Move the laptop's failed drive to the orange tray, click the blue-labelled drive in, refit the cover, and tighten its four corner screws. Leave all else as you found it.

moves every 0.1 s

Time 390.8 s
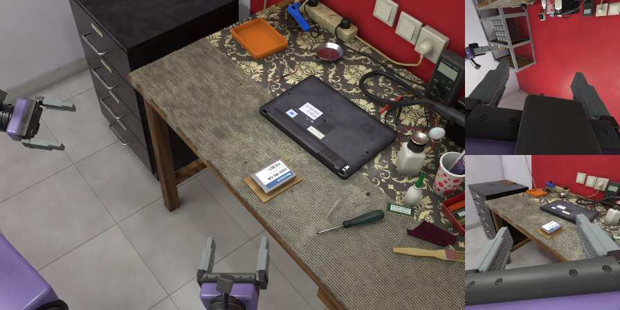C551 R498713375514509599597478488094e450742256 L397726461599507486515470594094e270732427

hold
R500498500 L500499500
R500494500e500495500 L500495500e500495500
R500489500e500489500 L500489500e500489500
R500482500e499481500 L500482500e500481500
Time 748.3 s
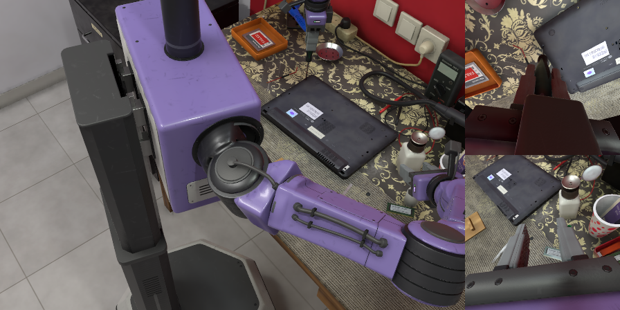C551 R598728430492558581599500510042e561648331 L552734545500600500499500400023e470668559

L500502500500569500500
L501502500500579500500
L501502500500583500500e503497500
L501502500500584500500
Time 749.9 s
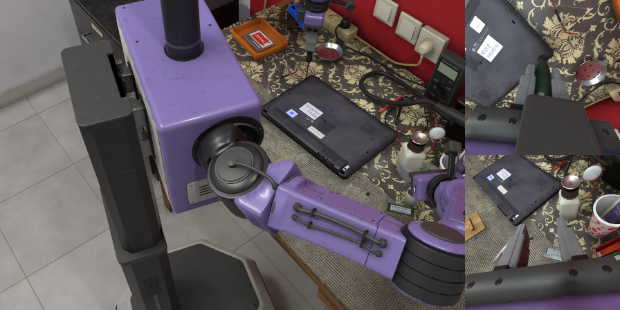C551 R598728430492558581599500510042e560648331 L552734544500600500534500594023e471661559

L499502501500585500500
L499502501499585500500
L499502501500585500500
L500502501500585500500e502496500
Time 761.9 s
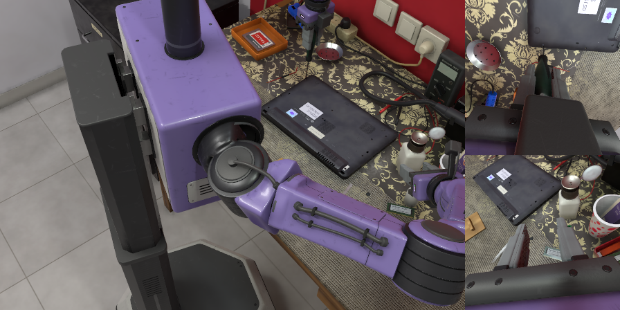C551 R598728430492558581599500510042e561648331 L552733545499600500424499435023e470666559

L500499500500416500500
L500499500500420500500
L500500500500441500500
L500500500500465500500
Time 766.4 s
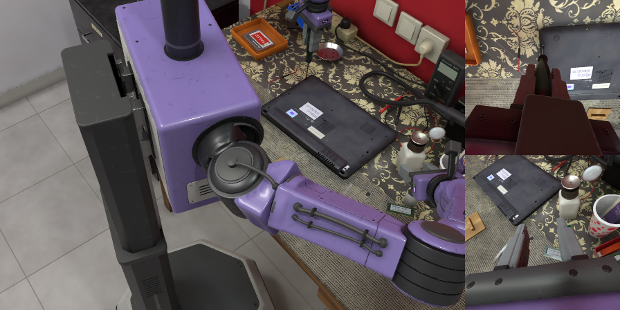C551 R598728430492558581599500510042e561648331 L552734545500600500544500410023e472657559

hold
hold
L500499500
L500496500500495500500
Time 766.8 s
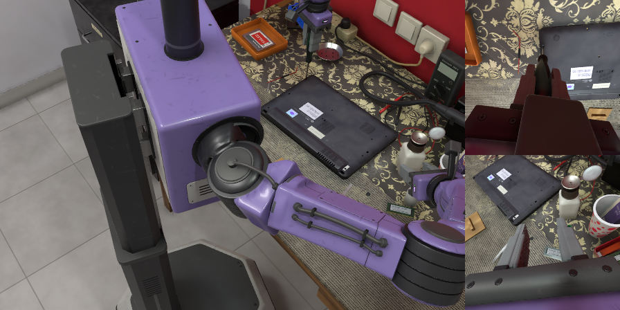C551 R598728430492558581599500510042e561648331 L552734545500600500544500410023e472657559

L500496500500474500500
L500496500500450500500
L500498499500431500500
L500499499500421500500
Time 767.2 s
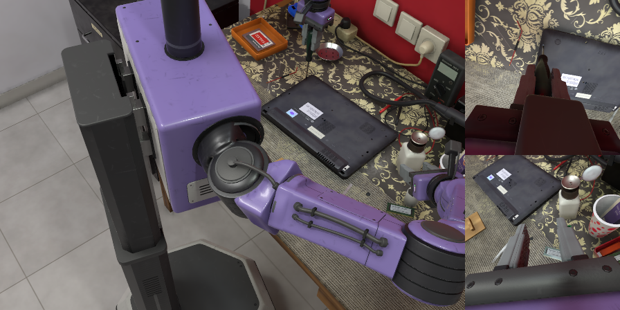C551 R598728430492558581599500510042e561648331 L552733545500600500575500434023e472657559

L500499499500418500500e499507501
L500500500500416500500
L500500500500416500500
L500500500500416500500
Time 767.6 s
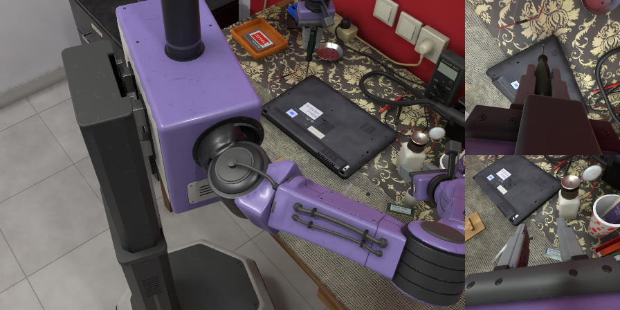C551 R598728430492558581599500510042e560648331 L552733545500600500599501516023e472658559

L500500500500416500500
L500500500500416500500
L501499500501416500500e499508499
L501500500501416500500
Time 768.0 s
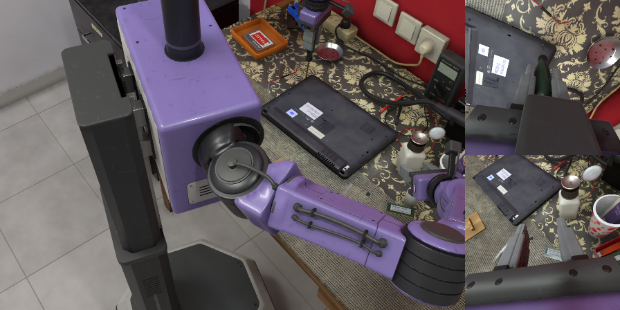C551 R598728430492558581599500510042e560648331 L552733545500600499549501587023e471660559

L501500500501416500500
L500500500500416500500
L500499500500416500500
L500500500500415500500
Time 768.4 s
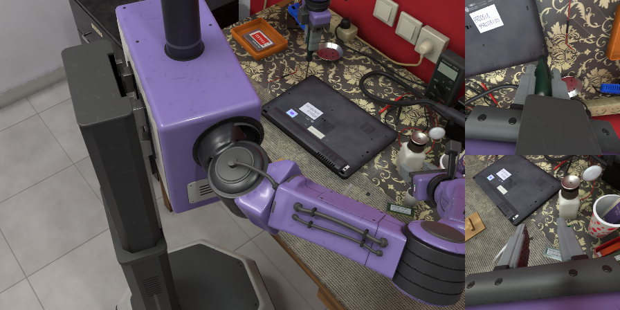C551 R598728430492558581599500510042e560648331 L552733545500600500463500593023e471662559

L500499500500415500500
L500500501500415500500e498506500
L500500501500416501500
L499500501500416501500
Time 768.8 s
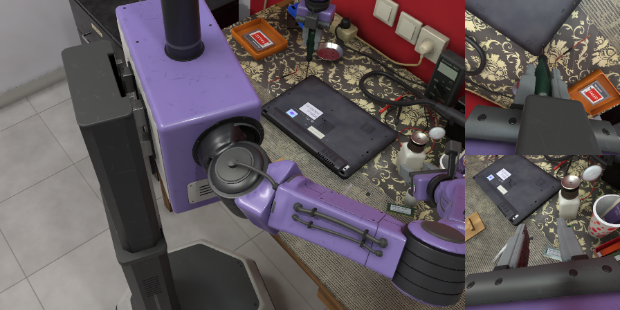C551 R598728430492558581599500510042e560648331 L552733545500600500404500529023e471663559

L500500500500416501500
L499500500501416500500e500509499
L499499500501416500500
L499500500501416500500
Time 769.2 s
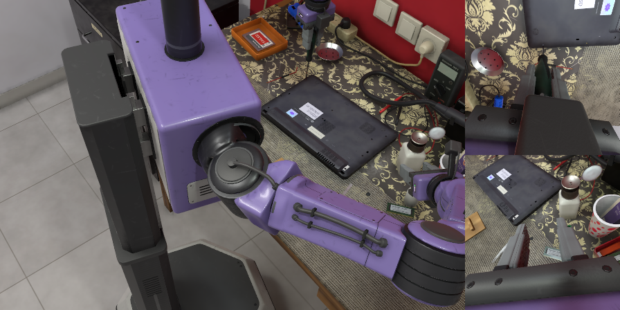C551 R598728430492558581599500510042e560648331 L552733545499600500417499444023e470666559

L499500500500415500500
L499500500500419500500
L500500500500440500500
L500499500500465500500
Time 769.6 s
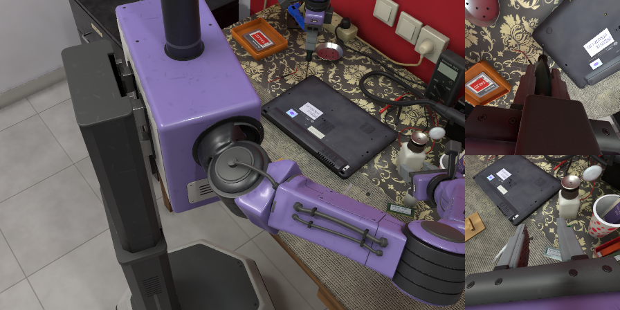C551 R598728430492558581599500510042e561648331 L552733545499600500488500401023e470667559

hold
hold
hold
hold
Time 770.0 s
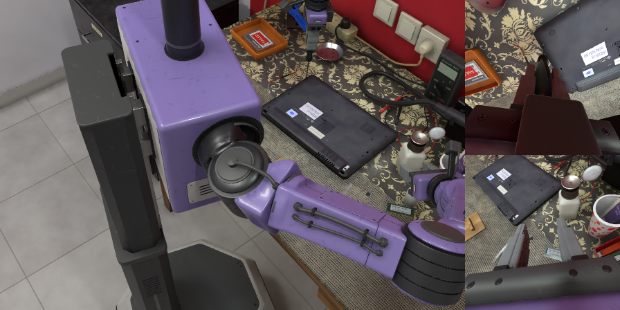C551 R598728430492558581599500510042e561648331 L552733545500600500500500400023e470667559

L499503500
L499505500500504500500
L499505500500524500500
L500503500500549500500
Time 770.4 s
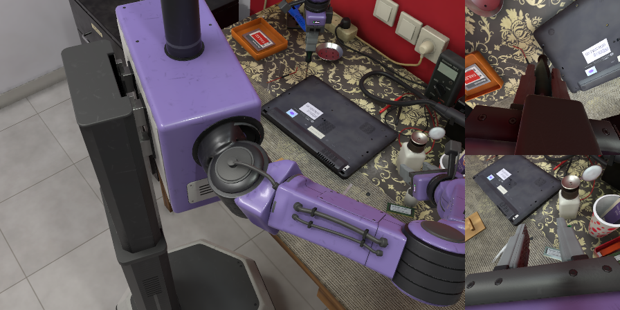C551 R598728430492558581599500510042e561648331 L552734545500600500489500401023e470667559

L501502500500569500500
L500502500500579500500e502497500
L500502500500582500500
L500502500499583500500
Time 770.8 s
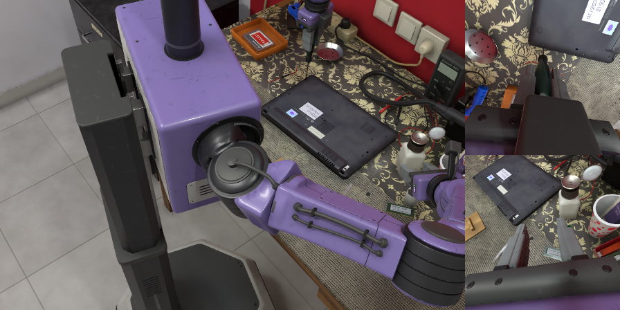C551 R598728430492558581599500510042e561648331 L552734545500600500427500431023e470666559

L500502500499584500500
L500502499500584500500
L500502499500585500500
L500502499500585500500e501498500
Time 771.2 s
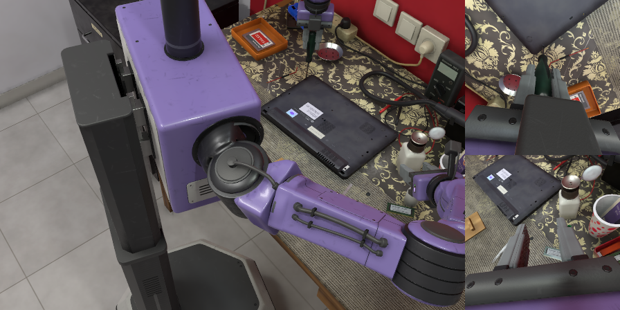C551 R598728430492558581599500510042e561648331 L552734545500600500403500524023e471664559

L500502500500585500500
L499502500500584500500
L499502500499584500500
L499502500500584500500
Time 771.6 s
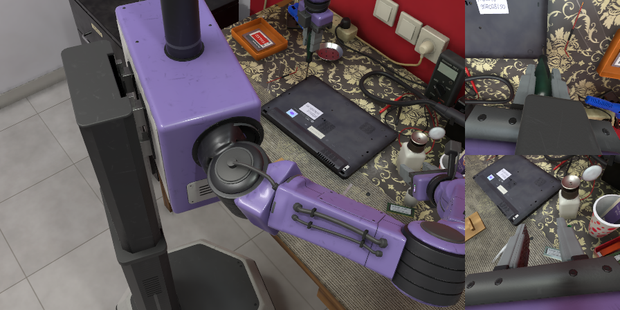C551 R598728430492558581599500510042e560648331 L552734545500600499459501591023e471663559

L499502500500584500500
L499502500500584500500
L499502500500585500500
L499502500500585500500e501496500
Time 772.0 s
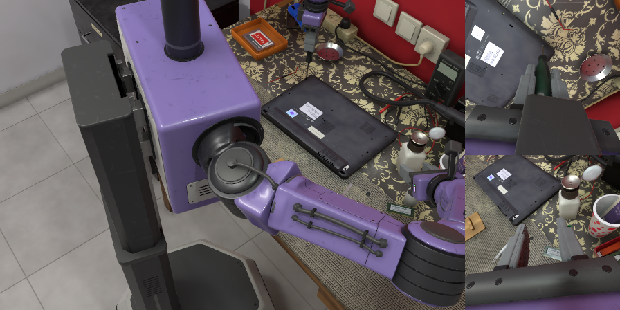C551 R598728430492558581599500510042e560648331 L552734545500600499545501589023e471660559

L499502500500585500500
L499502500500584500500
L499502500500584500500
L500502500500584500500
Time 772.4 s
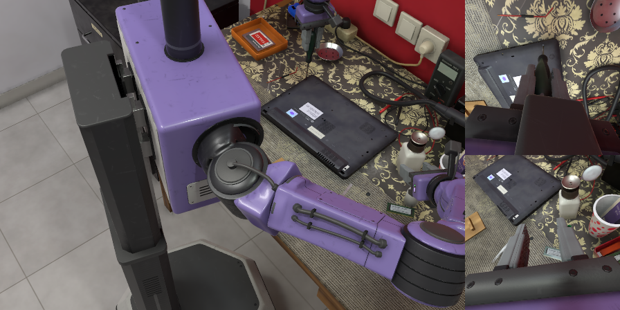C551 R598728430492558581599500510042e560648331 L552734545500600499598500520023e471659559

L500502501500584500500e502497501
L500502501500585500500
L500502501500585500500
L500502501500580500500
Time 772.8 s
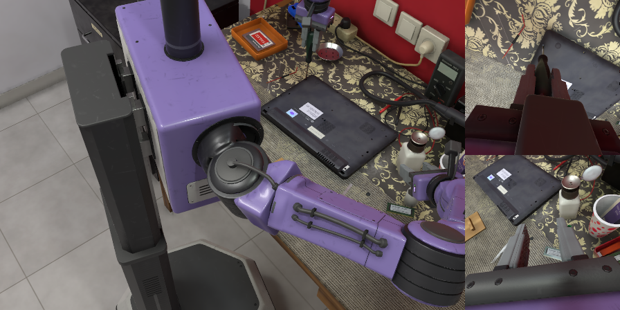C551 R598728430492558581599500510042e561648331 L552734545500600499577500436023e472658559

L500502500500559500500
L500502500500535500500
hold
hold
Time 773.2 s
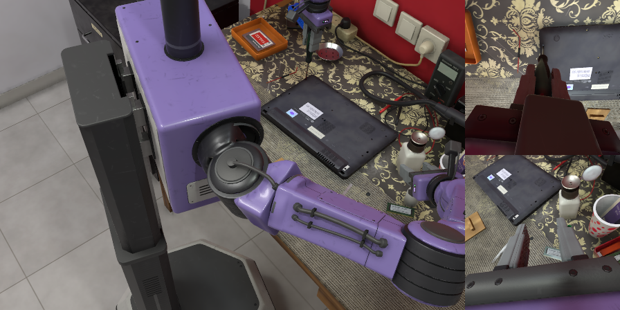C551 R598728430492558581599500510042e561648331 L552734545499600500545500411023e472656559

hold
hold
L500499500
L500497500500496500500
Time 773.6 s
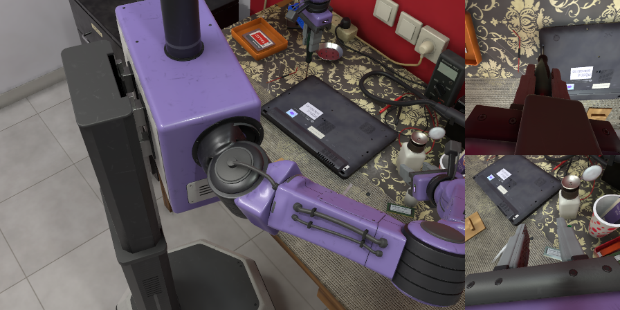C551 R598728430492558581599500510042e561648331 L552734545499600500544500410023e472656559

L500496500500475500500
L500496500500450500500
L500497499500431500500e498506501
L500499499500421500500
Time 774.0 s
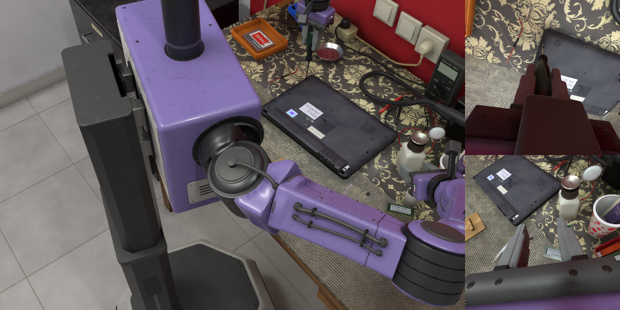C551 R598728430492558581599500510042e560648331 L552733545499600500575500434023e472656559

L500500500500418500500
L500500500500416500500
L500500500500416500500
L500500500500416500500
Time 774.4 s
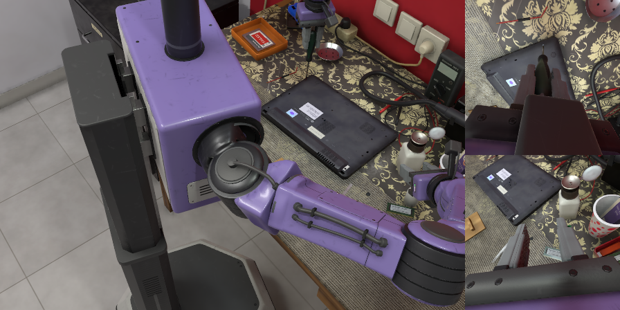C551 R598728430492558581599500510042e560648331 L552733545500600499596501527023e472658559

Re500499500 L500500499500416500500e499507500
L501500500500416500500
L500500500500416500500
L500500500501416500500
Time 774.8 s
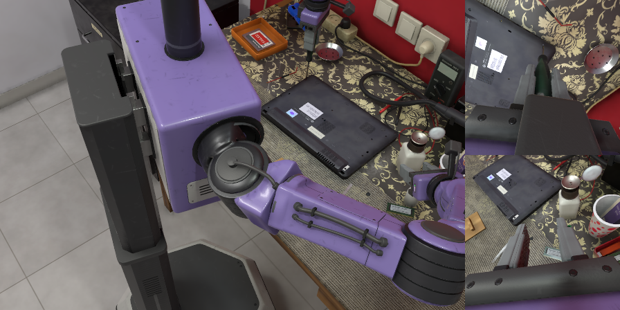C551 R598728430492558581599500510042e561648331 L552734545500600499540501592023e471660559

L500500500501416501500
L501499500500416501500e499506500
L500499500500415500500
L500500501500415500500
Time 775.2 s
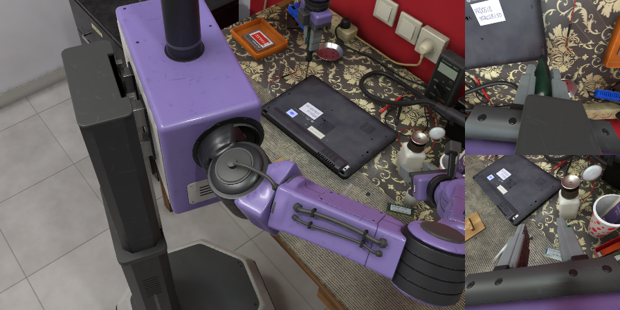C551 R598728430492558581599500510042e560648331 L552733545500600499453500588023e471662559

L500499501501415500500
L500500500500416501500
L500500500500416501500e500509499
L500500500500416500500
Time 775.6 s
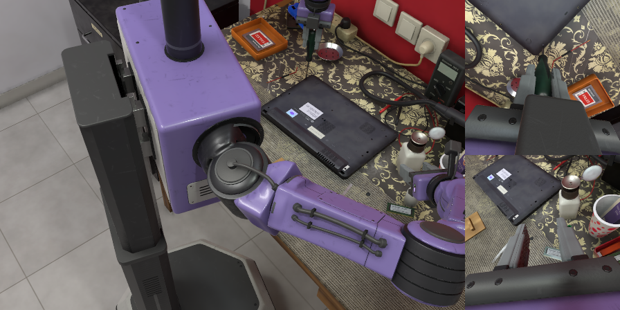C551 R598728430492558581599500510042e560648331 L552733545500600500404500529023e471663559

L499500500500416500500
L499500501500416500500
L499500500500416500500
L500499500500416501500
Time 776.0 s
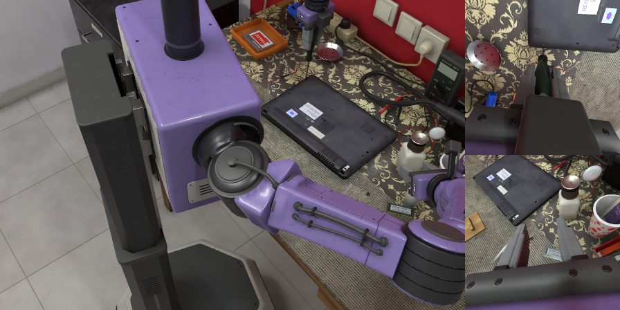C551 R598728430492558581599500510042e561648331 L552733545500600500424500435023e470665559

L499500500500415501500
L500499500500419501500
L499500500500440500500
L499500500500465500500
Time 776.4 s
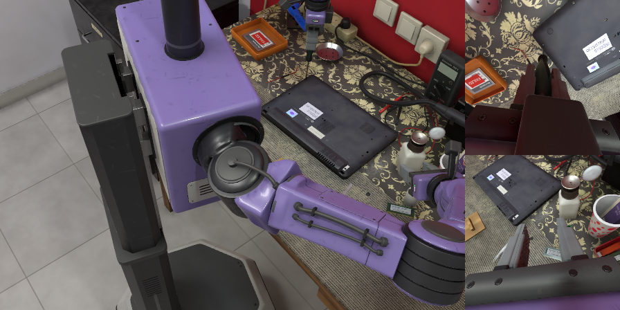C551 R598728430492558581599500510042e561648331 L552733545499600499493499400023e470667559

hold
hold
hold
L500499499500499500500
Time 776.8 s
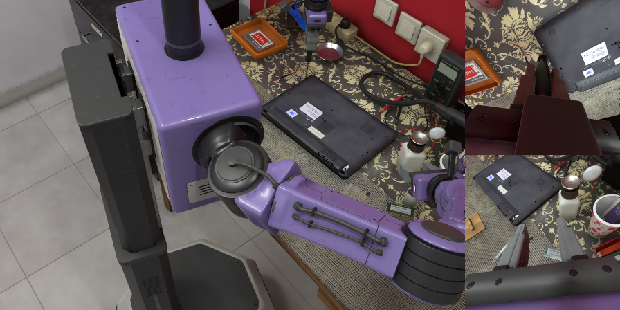C551 R598728430492558581599500510042e561648331 L552733545499600499500499400023e470667559

hold
hold
L500500500
hold
hold
L499500500
hold
hold
L499500499
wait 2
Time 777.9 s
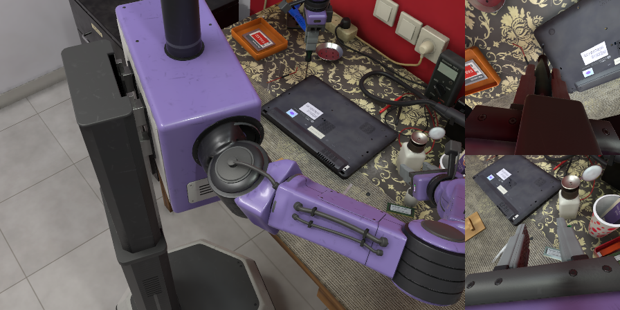C551 R598728430492558581599500510042e561648331 L551733545499600499501499400023e470667559

hold
L500500500
L501501501
L501502501
L501503500500504500500e502506499
L500503500500525500500
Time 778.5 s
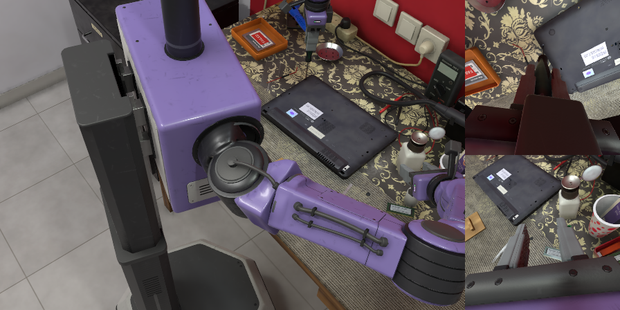C551 R598728430492558581599500510042e561648331 L551734545499600499501499400023e470667559

L500502500500549500500
L500502500500569500500
L500502500500579500500
L501502500500582500500
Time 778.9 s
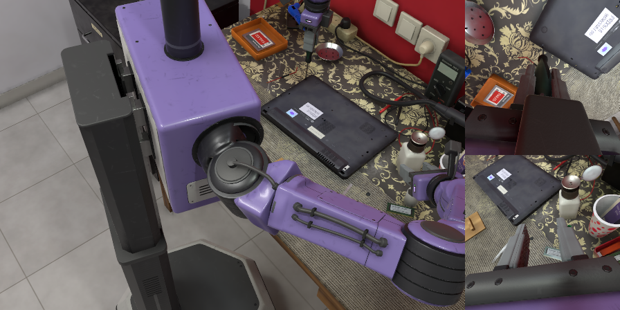C551 R598728430492558581599500510042e561648331 L552734545499600500444499417023e470667559

L501502500500584500500
L500502500500584500500
L500502500499584500500
L500502499499584500500e501498500
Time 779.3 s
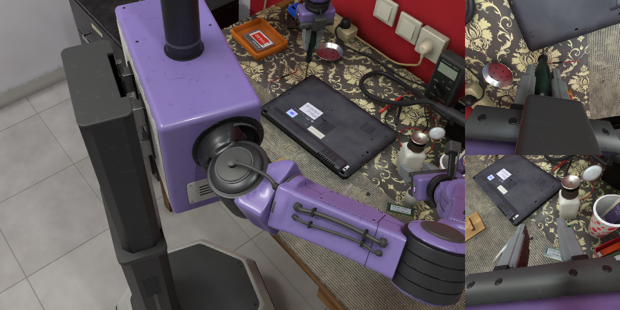C551 R598728430492558581599500510042e561648331 L552734545499600500400499491023e471664559

L500502499499584500500
L499502499499585500500
L499502499499585500500
L499502499499584500500
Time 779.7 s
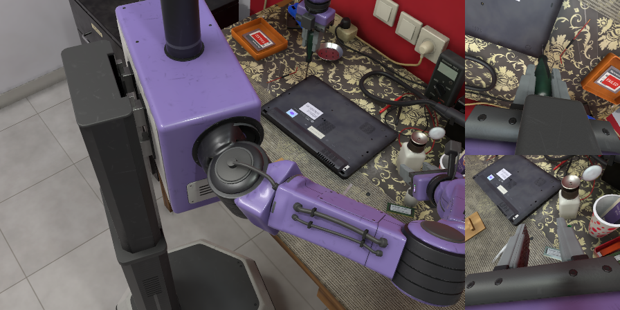C551 R598728430492558581599500510042e561648331 L552734545500600500423500564023e471663559

L499502499499584500500
L499502500500584500500
L499502500500585500500
L499502500500585500500e500496500
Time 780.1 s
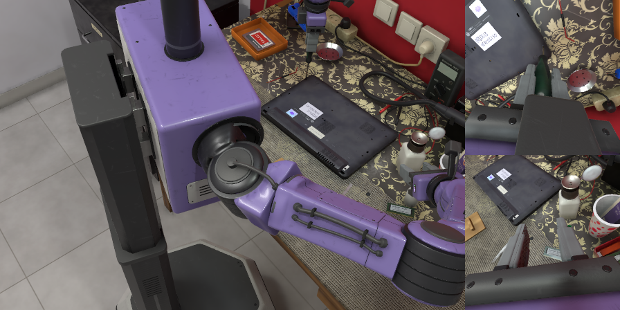C551 R598728430492558581599500510042e561648331 L552734545500600500513500599023e471661559

L499502500500584500500
L499502500500584500500
L499502500500584500500
L499502500500585501500e503496500
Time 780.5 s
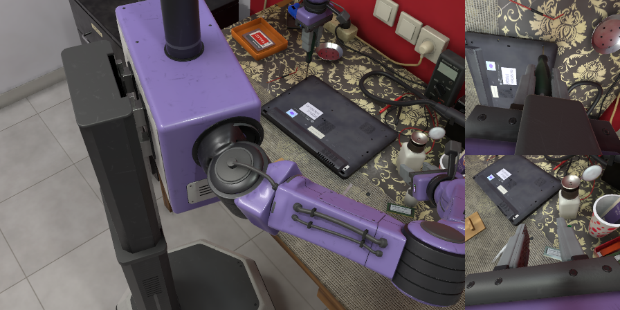C551 R598728430492558581599500510042e561648331 L552734545500600500579500561023e471659559

L499502501500585501500
L499502501500584501500
L499502501500584500500
L499502501500584500500
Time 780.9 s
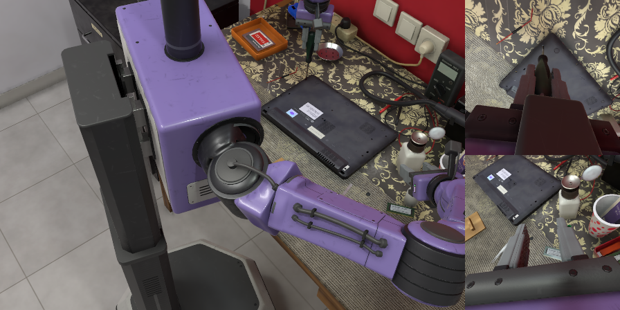C551 R598728430492558581599500510042e560648331 L552734545500600499594500465023e472658559

L500502501500580500500e502497500
L500502500500560501500
L500502500
hold
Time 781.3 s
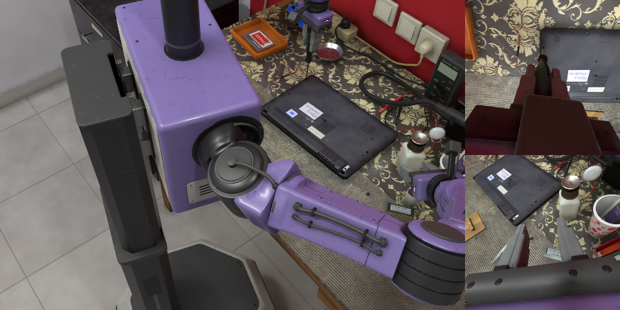C551 R598728430492558581599500510042e561648331 L552734545500600500552500415023e472657559

L499502500500505500500
hold
hold
hold
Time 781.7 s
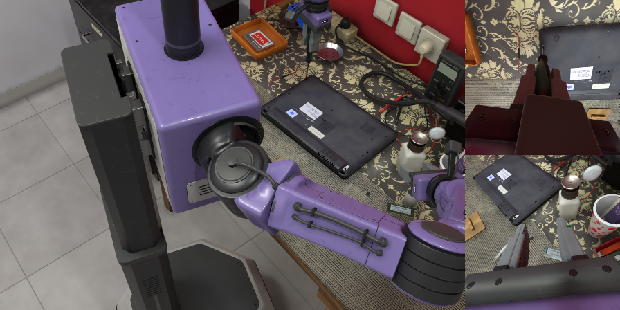C551 R598728430492558581599500510042e561648331 L552734545500600500545500410023e472657559

hold
L500499500
L500496500500496501500
L500496500500475501500
